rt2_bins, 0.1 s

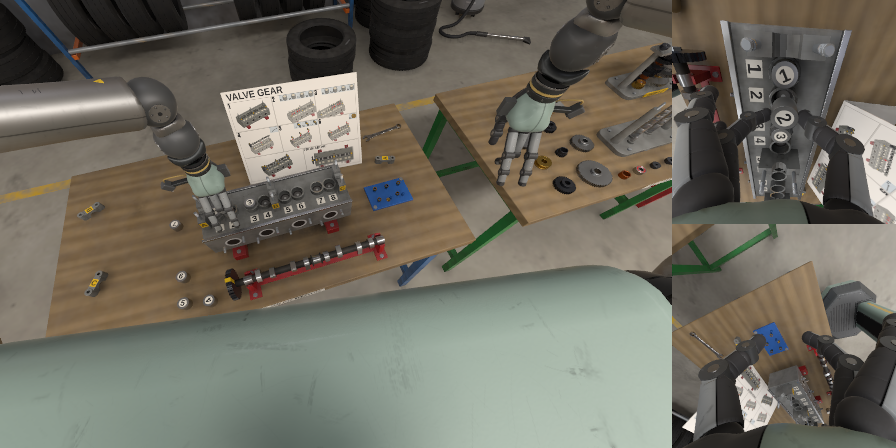R 492 -443 314, -1 0 -100, -99 17 1, 42, tips 0 -31 145, 23 103 129, 0 29 147, -23 102 129. L 523 247 176, 0 0 -100, 99 16 0, 28, tips 0 24 144, 23 -79 145, 0 -21 146, -23 -79 145. Base. Camera 117 -9 784, 44 -6 -90, -13 -99 0

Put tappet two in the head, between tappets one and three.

0 128 128 128 128 128 128 170 128 128 128 128 128 128 128 128 128 128 128 128 127 128 126 128 128 128 229 128 128 128 128 128 128 128 128 128 128 128 128 128 128 128
